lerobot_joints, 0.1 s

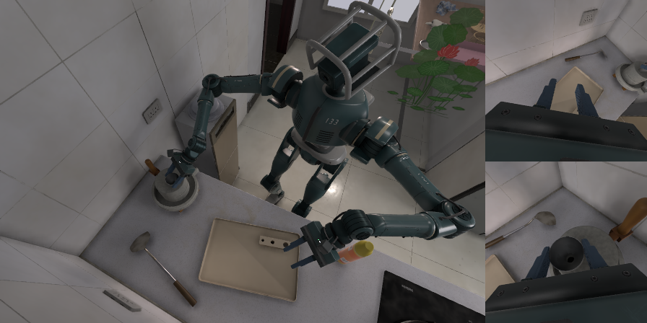R joints 82 54 -96 92 -143 49 70, 645 -329 199, 76 -12 -64, -16 -99 -1, 59. L joints 104 65 -90 107 -98 54 23, 568 248 388, 70 -32 -65, -41 -91 0, 38. Torso joints 437. Base. Camera 745 224 1101, -37 -37 -85, -70 71 0
{"right_j1.pos": 82.1, "right_j2.pos": 54.4, "right_j3.pos": -96.1, "right_j4.pos": 91.7, "right_j5.pos": -142.6, "right_j6.pos": 49.4, "right_j7.pos": 70.4, "right_grip.pos": 53, "left_j1.pos": 104.4, "left_j2.pos": 64.7, "left_j3.pos": -90.1, "left_j4.pos": 107.1, "left_j5.pos": -98.1, "left_j6.pos": 53.7, "left_j7.pos": 23.4, "left_grip.pos": 35, "t1.pos": 436.9, "forward.pos": 0.0, "left.pos": 0.0, "turn_left.pos": 0.0}

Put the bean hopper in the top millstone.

{"right_j1.pos": 82.0, "right_j2.pos": 54.4, "right_j3.pos": -96.1, "right_j4.pos": 91.6, "right_j5.pos": -142.7, "right_j6.pos": 49.3, "right_j7.pos": 70.5, "right_grip.pos": 65, "left_j1.pos": 104.5, "left_j2.pos": 64.7, "left_j3.pos": -90.1, "left_j4.pos": 107.2, "left_j5.pos": -98.1, "left_j6.pos": 53.7, "left_j7.pos": 23.4, "left_grip.pos": 35, "t1.pos": 436.8, "forward.pos": 0.0, "left.pos": -0.2, "turn_left.pos": 0.0}
